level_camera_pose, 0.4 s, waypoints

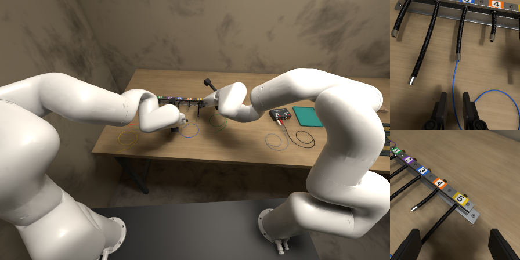R 65 599 677, -42 71 57, 81 0 59, 89. L -97 630 549, -2 82 57, 99 -4 10, 22. Camera 680, 0 78 62, 100 0 0
R516650419458571557581500559089 L476657387498582557599496510022

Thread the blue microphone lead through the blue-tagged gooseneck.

L476661385497579562597488520022
